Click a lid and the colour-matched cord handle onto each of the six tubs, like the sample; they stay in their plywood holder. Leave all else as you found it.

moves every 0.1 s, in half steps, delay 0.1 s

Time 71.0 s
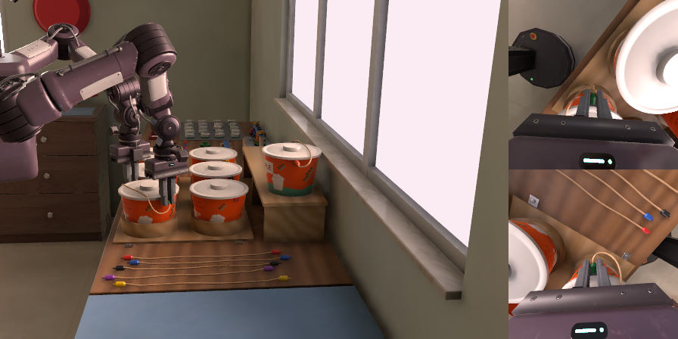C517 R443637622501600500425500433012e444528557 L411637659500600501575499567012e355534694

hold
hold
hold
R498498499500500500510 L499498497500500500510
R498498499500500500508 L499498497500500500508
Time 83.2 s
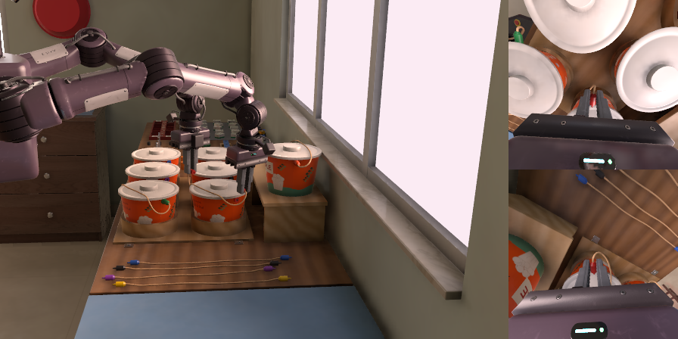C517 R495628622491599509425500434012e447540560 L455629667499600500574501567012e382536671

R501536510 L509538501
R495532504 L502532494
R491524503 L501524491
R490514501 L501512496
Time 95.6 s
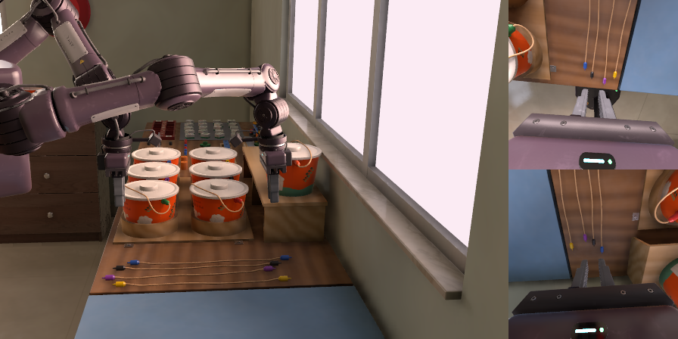C517 R514620584505600501486500599020e460541529 L422620574500600500512500401020e374511620

R496512499 L497514501
R497532498 L498532499
R498556499500502500500 L497554501
R499572502 L496572502500502500500
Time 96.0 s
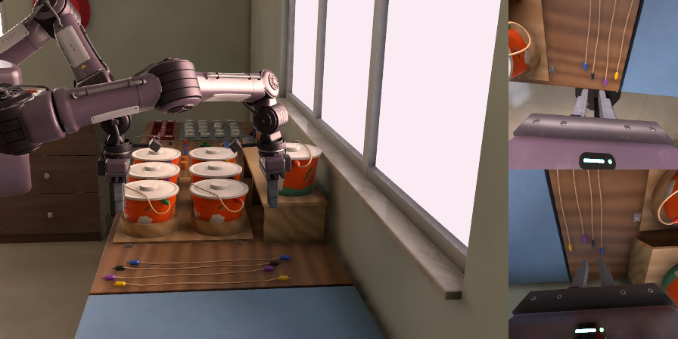C517 R514625585505600501487500599020e460543530 L422625574500600500512501401020e376513620

R496584502500502500500 L498584503e537558503
R496588502 L498588503499502497500e540580515
R497584501501502498500 L496584502e536590526
R497574501 L496574502e528588523
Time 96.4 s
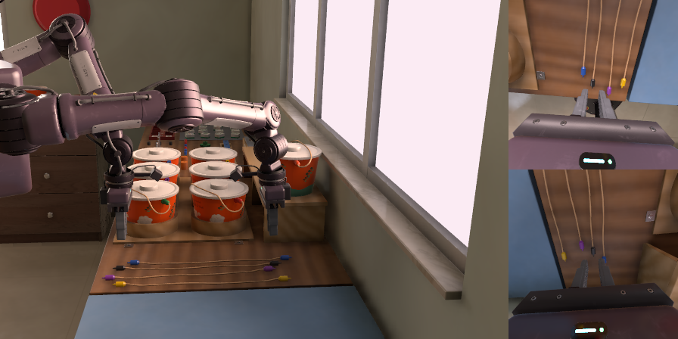C517 R514646585505600501489500599020e461555532 L422646575500600500511500401020e386531622

R496554499 L497556501e517572521
R497534498 L496536499e510552514
R495516497 L496516499e504528508
R494502498 L497502501500500500500
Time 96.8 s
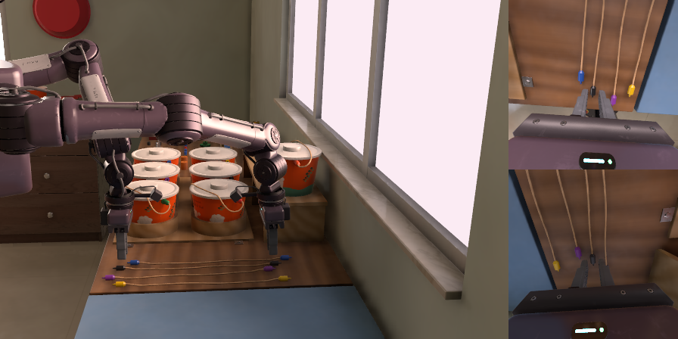C517 R514655585505600501489500599020e461560534 L421655575500600500511500401020e388541625

hold
hold
R497512498 L498514499
R497528498497500501500 L498530499e506534502
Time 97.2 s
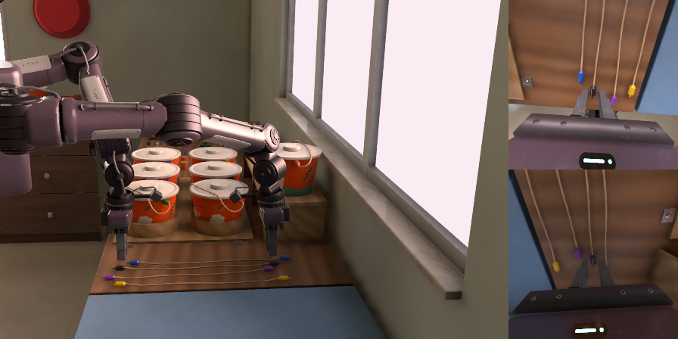C517 R514656585505600501489499599020e461561534 L422657575500600500511500401020e388543625

R496534499 L497536501e506546506
R497528501 L499530502e504538505
R497518498 L497518501e503520499
R495506497 L497508501
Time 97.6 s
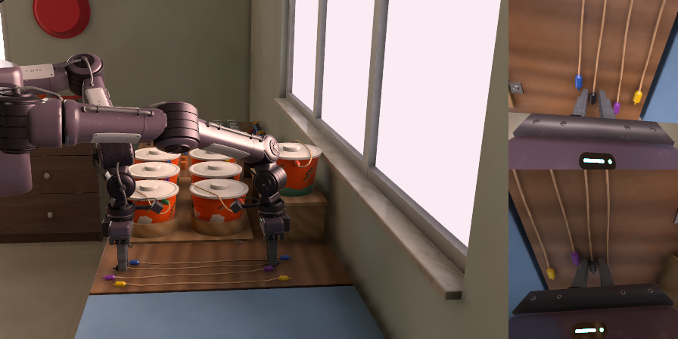C517 R514663585505600500489501599020e459565537 L422663575500600500511500401020e389550626

hold
hold
hold
R496498499500500500488 L497500501498500499488
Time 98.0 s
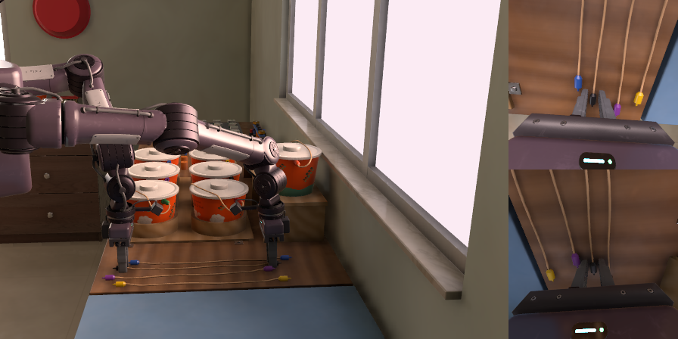C517 R514663585505600500489501599020e459566537 L422664575500600500511500401020e389551626

hold
hold
hold
hold
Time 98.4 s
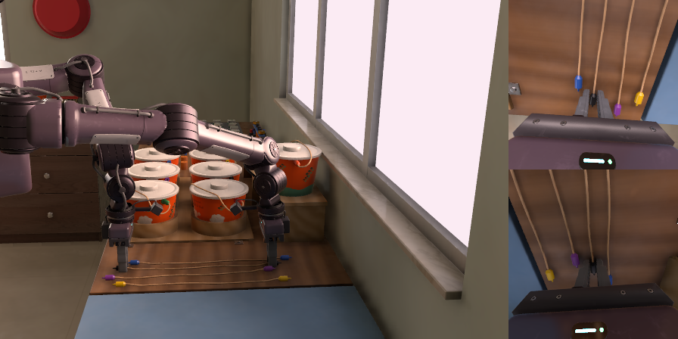C517 R514664585505600500489501599012e459566538 L422664575500600500511499401012e389551626

hold
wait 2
R492480497 L500480500
R489460498 L503460502
R484436499500490500500 L506438513502490501500
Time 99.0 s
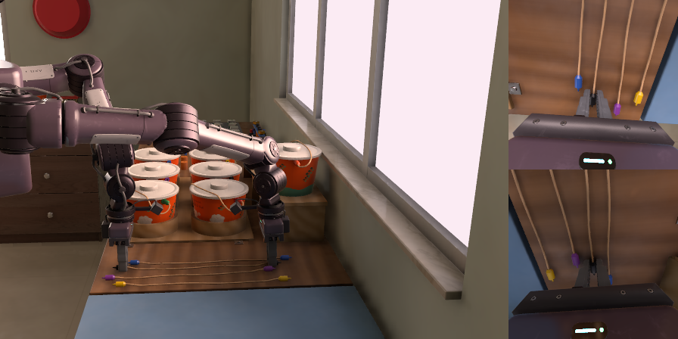C517 R514662585505600500489501599012e459565537 L422662575500600499511499401012e389550627

R479420503498476499500 L507420526500476500500
R477410506497464501500 L508410542500464500500
R475406512496454499500 L506408552500454500500
R475406512497450498500 L507408558500450500500
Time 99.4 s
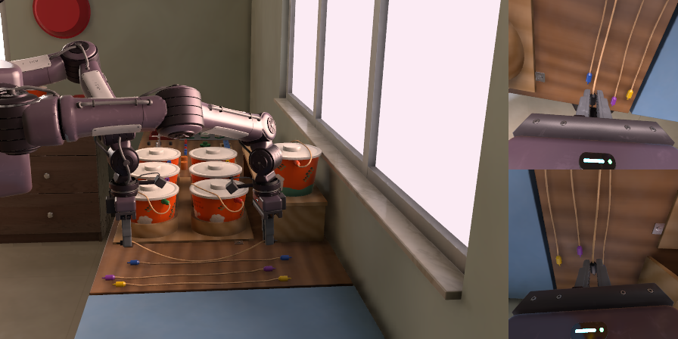C517 R510644586505600500468502595012e462551530 L424643582501600500531500405012e382539636

R476408511497450498500 L507408558500450500500e462456532
R476410511496448499500e487444506 L507410558502448501500e461446522
R475416512496444499500e483440511 L508416560502444501500e460446517
R473428516497440498500e483448508 L509432566500438500500e461452515
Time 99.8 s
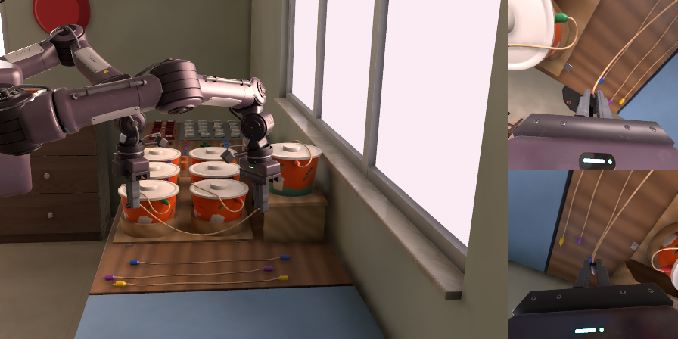C517 R506624589507600500433505574012e459537528 L427623595501600500566500425012e373528642

R472444517498436496500e485462504 L508446570500436500500e464464514
R474460517498436496500e488472504 L509460573500436500500e471480514
R476472515498436496500e489478505 L509472573500436500500e476482511
R474482517498436496500e492482502 L507484572500436500500e481490511
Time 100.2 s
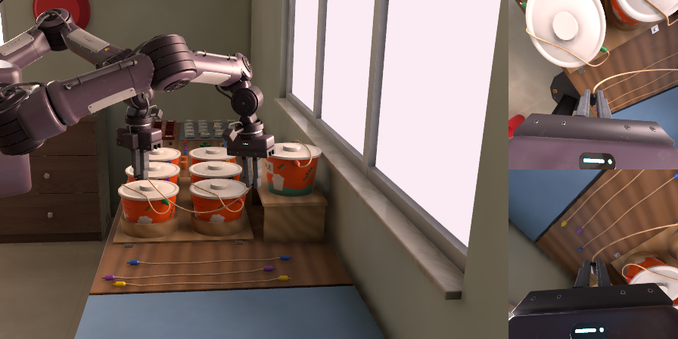C517 R501613592509600502409508540012e457531527 L429613608501600500591500459012e367523645

R474488517501436496500 L507488569500436500500e486504517
R474492517501436496500 L506494571500436500500e489504512
R474494517501436496500 L504496573502436501500e491498506
R474496517501436496500 L506496571503436499500e494506508
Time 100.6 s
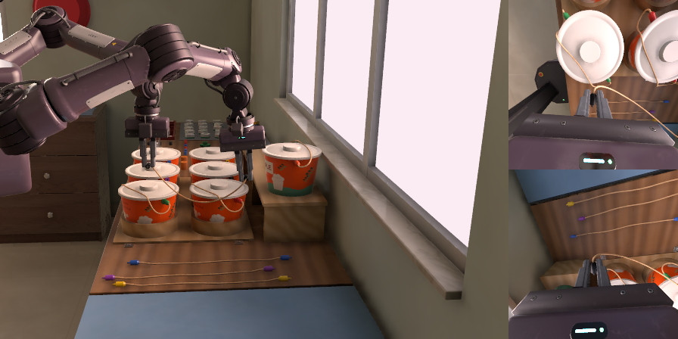C517 R496610596510599506401511492012e456526525 L431611624500600500600500508012e362521648

R474496517501436496500 L507496569501436498500e497514512
R474496517502436497500e501502498 L507498569500436500500e501516510
R476494518502440497500e504508498 L506496567500440500500e504504501
R479498513502452497500 L503498553500452500500e505500496
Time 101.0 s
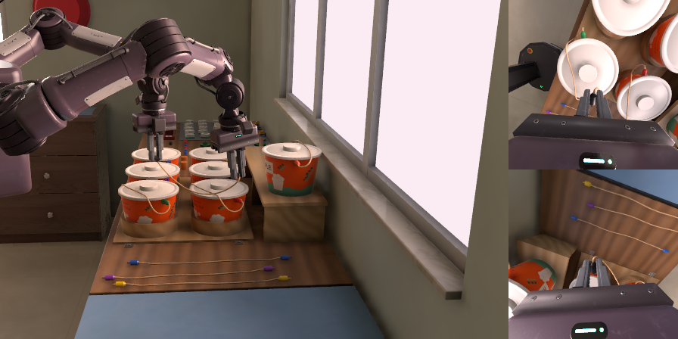C517 R491610600509599512417514446012e455524524 L433610640500600500584500555012e360523651

R483498508501464498500 L502496537501464498500
R491496503503480499500 L499498519500480500500
hold
R498498499500500500500
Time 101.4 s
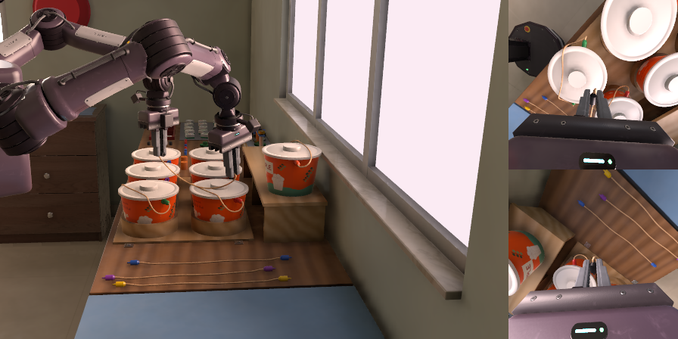C517 R488610602507599515436516425012e455524523 L434610649500600500565500576012e360523651

hold
hold
hold
hold
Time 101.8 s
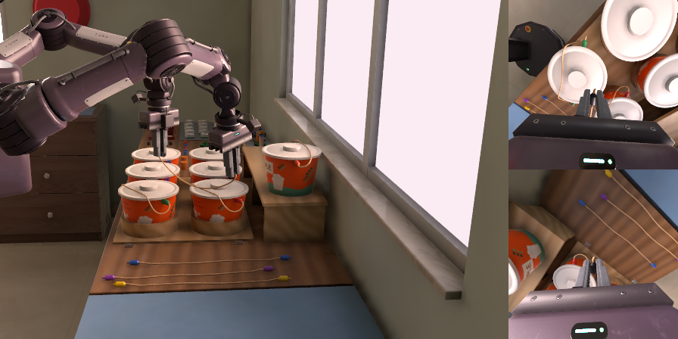C517 R488610602507599515436516425012e455524523 L434610649500600500565500576012e360523651

R498500499 L497498498
hold
hold
hold
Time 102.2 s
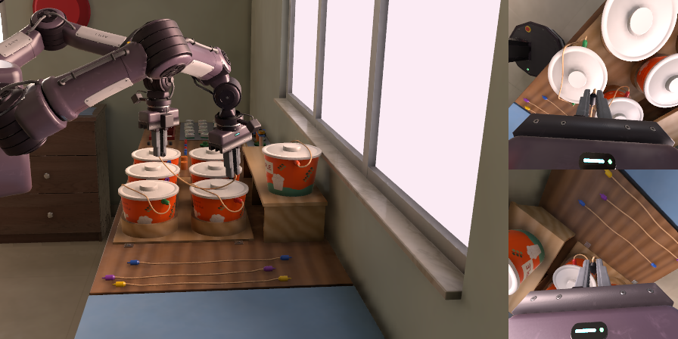C517 R488610602507599515436516425012e455525523 L434610649500600500565500576012e360523651

hold
B501502499
B505509497
B510519494
B515530491
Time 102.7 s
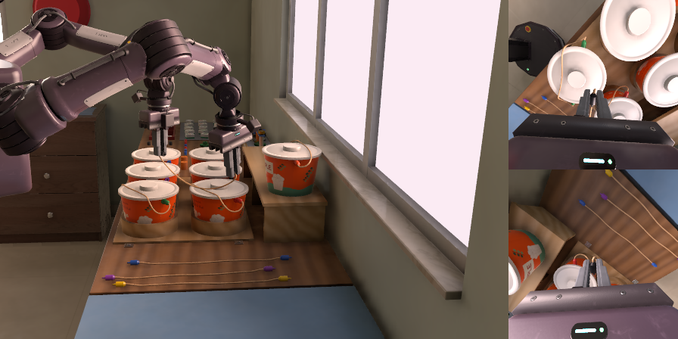C517 R488610603507599516435516426012e455525524 L434609650500600501566500575012e360523653

B520538489
B524545487
B527551486
B528555484
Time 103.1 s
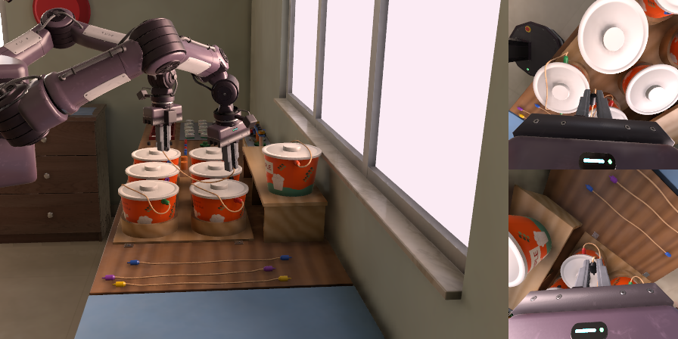C517 R486610621507599515432516428012e450525544 L434610671500600500569500573012e361523676

B530556483
L497498498 B530556483
B529555484
B528553484
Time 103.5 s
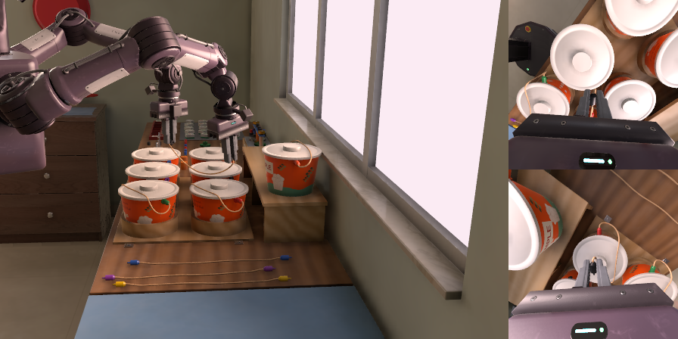C517 R486610639508599515429516432012e446525560 L436610690500600500572500569012e363523696

B525548486
B522541488
B517533490
B513525492
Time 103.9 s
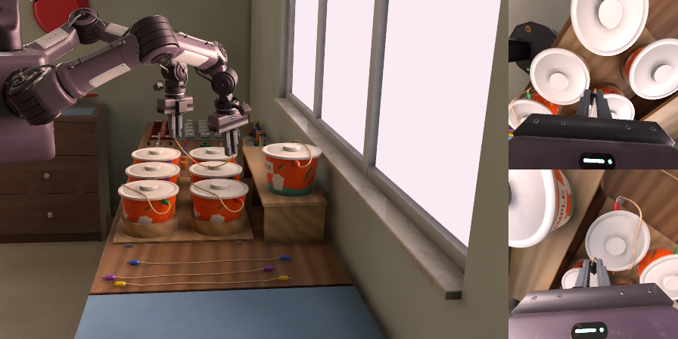C517 R485610656509599514426516434012e442525579 L438610710500600500575500566012e365523719

B507515495
hold
hold
hold
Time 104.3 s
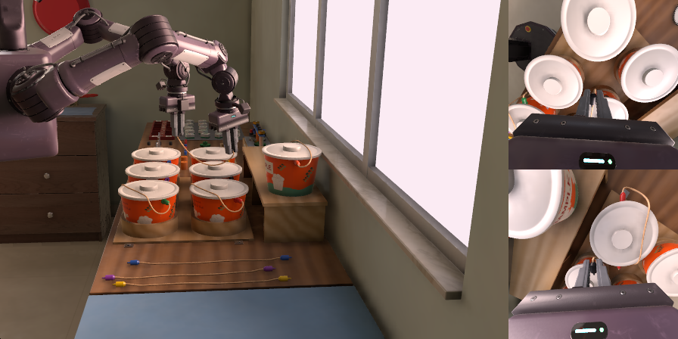C517 R485610660509599514425516435012e441524585 L438610714500600500576500565012e366523727

hold
R498500503
hold
hold
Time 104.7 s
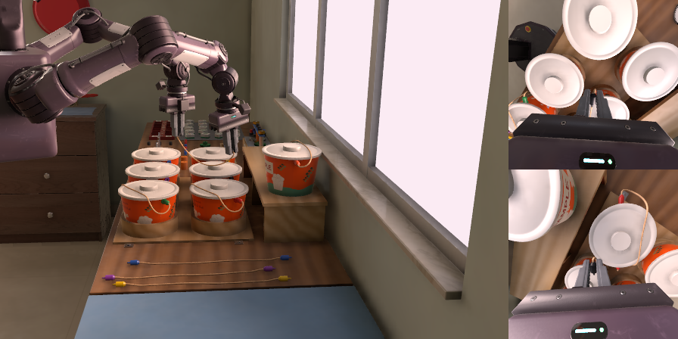C517 R485610659509599514425516436012e441525585 L439610713500600500576500565012e366523726

hold
hold
hold
hold
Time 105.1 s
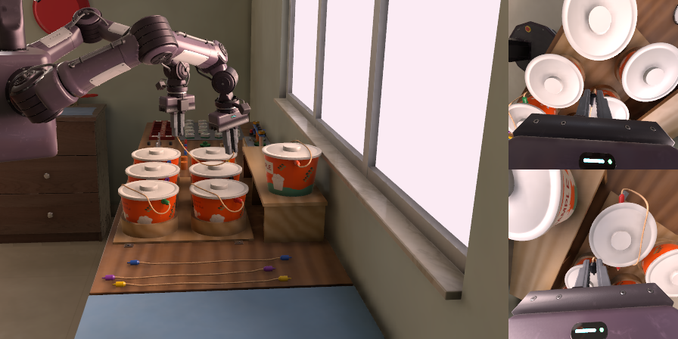C517 R485610659509599514425516435012e441525585 L439610713500600500576500565012e366523726

hold
hold
R497514505 L498514499
R495532511500498500500 L504532498
R497548522498498499500 L512550501500498500500
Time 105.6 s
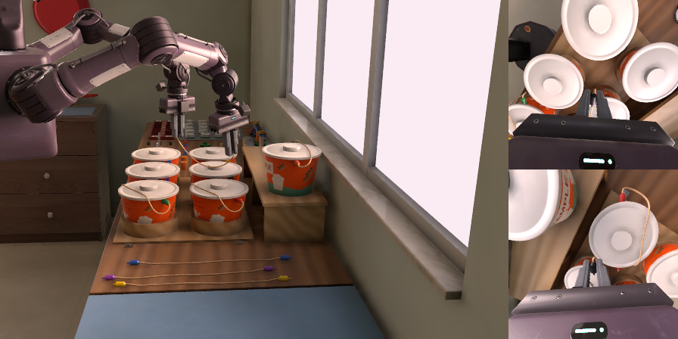C517 R485612660509599514425516435012e441525586 L439612713500600500576500565012e367524727

R501558532498498499500e516546542 L517560504502496501500
R507556536 L527556511
R517546540 L538544516
R519536539 L538536518
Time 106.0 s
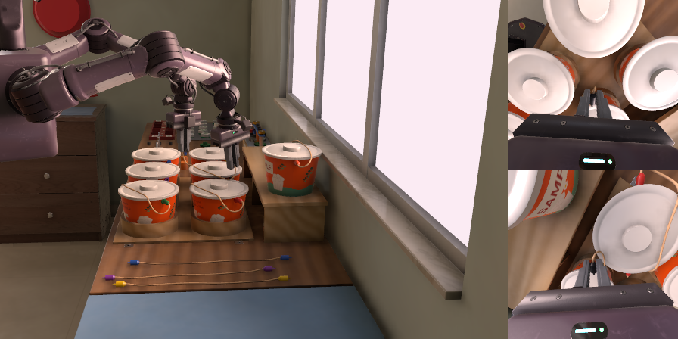C517 R487624667509599513426515434012e444533593 L445624715499600501574501567012e373531725

R517534535 L535534516
R511534524 L522536510
R502536511 L509536501
R494532506 L503532495
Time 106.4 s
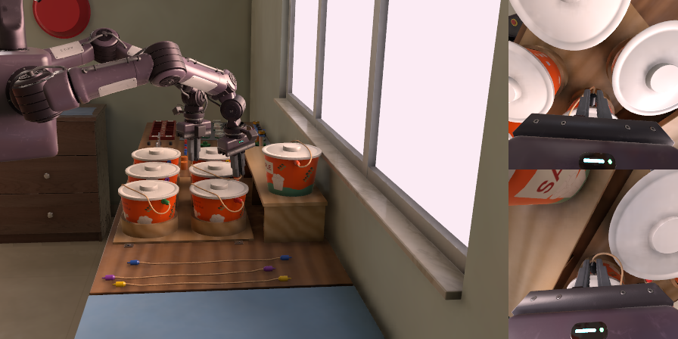C517 R491632674509599513426515434012e444540604 L451633718499600501575501567012e379538719

R491524503 L503524492
R493512503 L499514494
R496504499
hold
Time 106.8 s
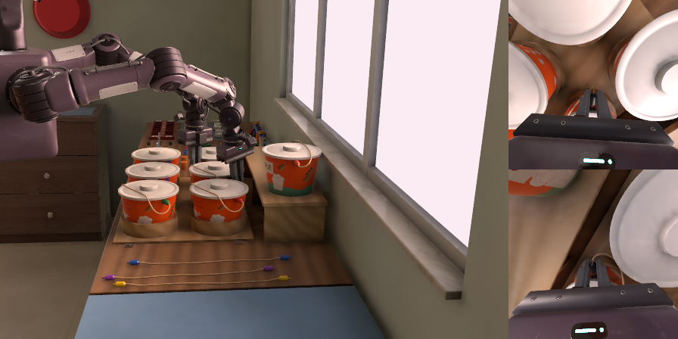C517 R490637675509599513426516434012e444543605 L453638717499600501575500567012e381542718

hold
hold
hold
hold
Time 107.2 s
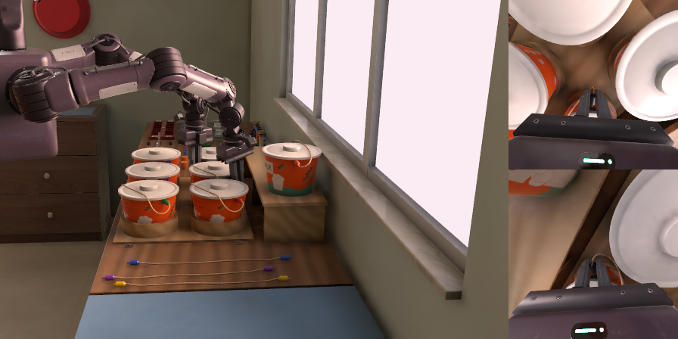C517 R490637675509599514426516434012e444543605 L452638717499600501575500567012e381542718

hold
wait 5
R494498501 L498498496
R492496502 L501498496
R492496502 L501498496
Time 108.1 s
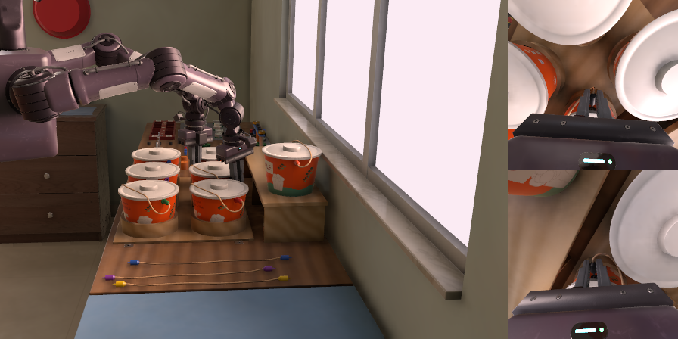C517 R490637675509599514426516434012e444543605 L453637717499600501575500567012e381542718

R494498501 L498498496
L498498496
R494498501 L499498497
hold
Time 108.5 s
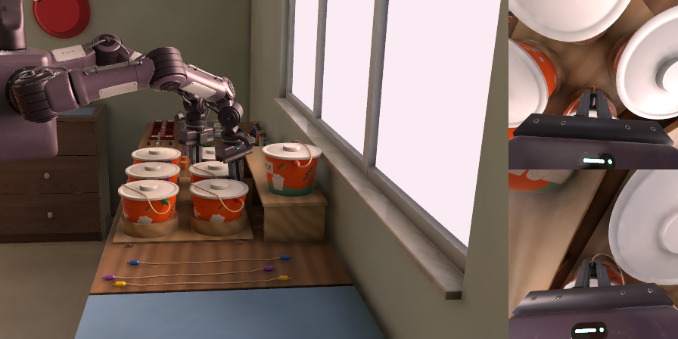C517 R489637676509599513426516434012e444543605 L453637716499600501575500567012e382542717

R497498501500498500500
L497498498
R496498499
hold
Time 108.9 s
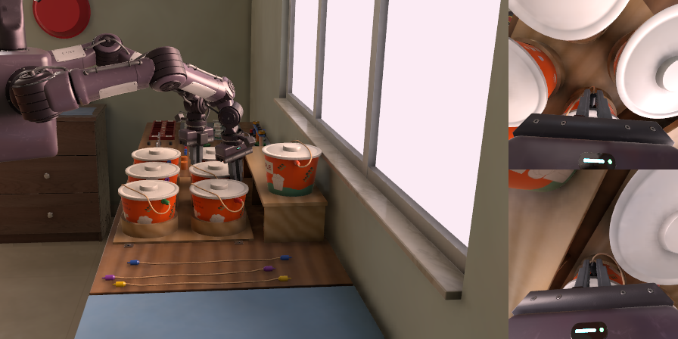C517 R489637676509599513427515434012e444543606 L453637716499600501575500567012e382542717

hold
R493498503 L501498496
R489498509 L505498489
R481498518502498501500 L511498481497502498500
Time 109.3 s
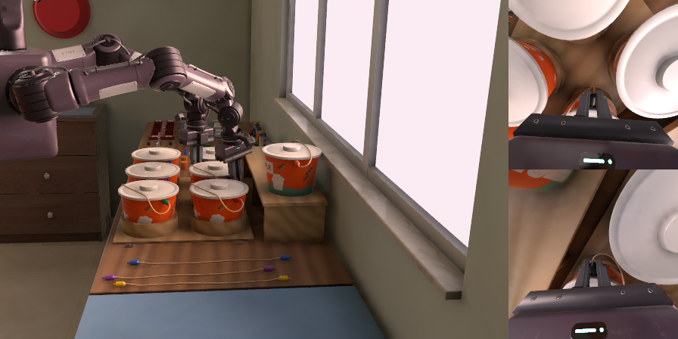C517 R488637676509599513427515434012e444543606 L454637715499600501574500567012e383543716

R472496527505494503500 L514494471494504494500
R473496526 L513494473
L510494478
R483498511505498503500 L504496486495502497500
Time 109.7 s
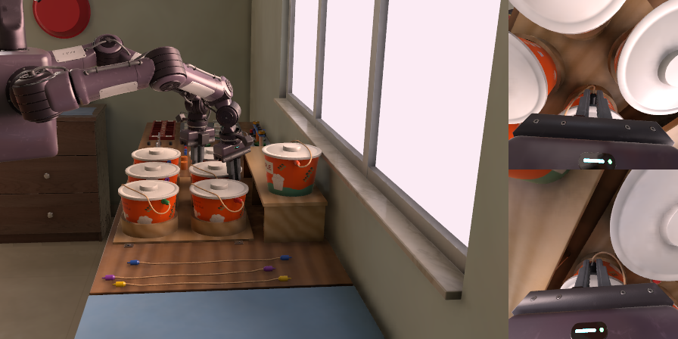C517 R487637678510599513427516433012e444543607 L455637714499600501575500567012e383543715

R493500500502500504500 L501498496497500498500
R496500499501500503500 L499500497
R496500499
hold
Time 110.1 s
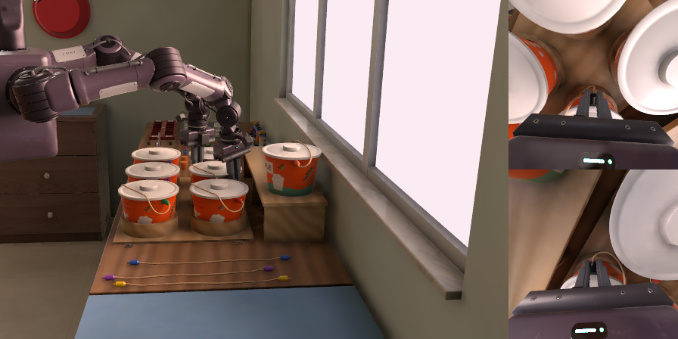C517 R487637678509599513427515434012e444543607 L455637714499600501575501567012e383543716

hold
R496498499500500500510 L499498497500500500510
R496498499500500500508 L499498497500500500508
hold
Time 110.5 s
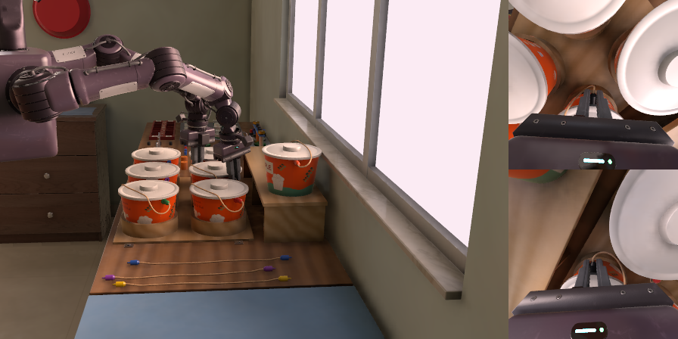C517 R487637678509599513427515434012e444543607 L455637714499600501575501566012e383543716

hold
hold
hold
R499500494 L494498501
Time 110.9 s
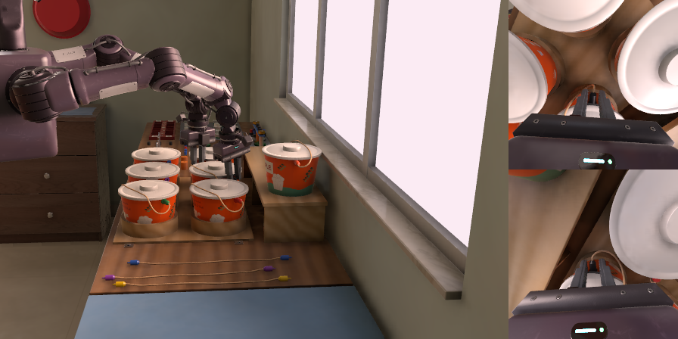C517 R487637678509599513427515434022e444543607 L455637714499600500575501566020e383543715

R502500494
R502488494 L494488501
R501470496 L494470501
R500448493500502500500 L493448500501502498500
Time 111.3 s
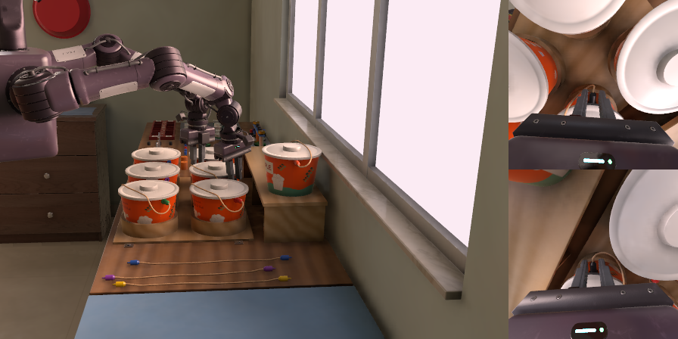C517 R488635677509599513427515434020e444543606 L455636714499600500575501567020e383543716

R499430490500506500500 L489430498500506500500
R499436483502522501500e494470491 L483434482500522500500
R501462469501546503500 L477460456500546500500
R502482461499562504500 L473484439500562500500
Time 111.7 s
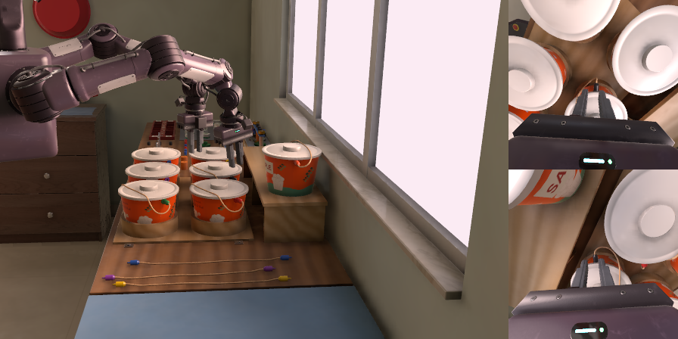C517 R488622673510599512416515449020e443536602 L452622710500600501586500551020e379533717

R501494460501566506500 L474494435500566500500e496470485
R498498460501566506500 L476496436500566500500e498474482
R498498460501568506500 L475496433500566500500e499480483
R498496460502568504500 L472496433500566500500e501482481
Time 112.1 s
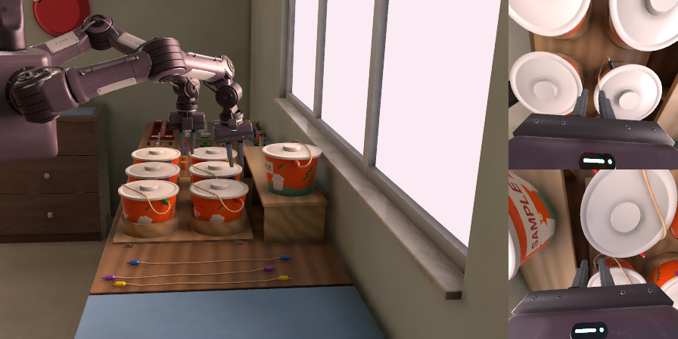C517 R489621665511599508401512491020e445537597 L447621697500600501600500509020e377527715

R498496460502566504500 L471498435499566502500e502482479
R499496461502566504500e501496484 L474496435497566501500e504482476
R498496463503566502500e499492483 L474496435498564499500
R498496463505566503500e499492480 L473498436500564500500
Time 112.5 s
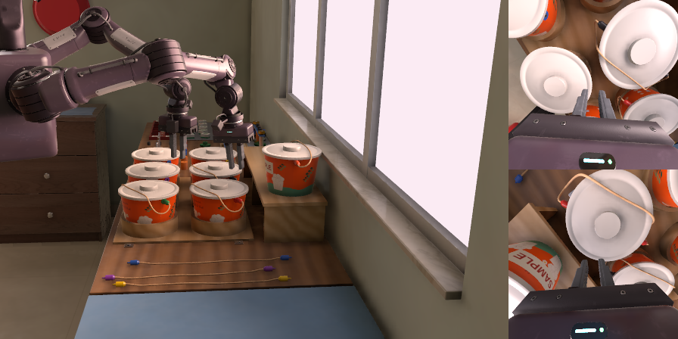C517 R489621657511599504409509541020e446537591 L442621682500600500591500459020e377522711

R497496462505566503500e500496478 L473498436500566500500
R499496461504568501500e502500479 L474496435500566500500
R498496463504568501500e498492482 L474496435500566500500
R498496463504566501500e499496480 L474496435497566501500
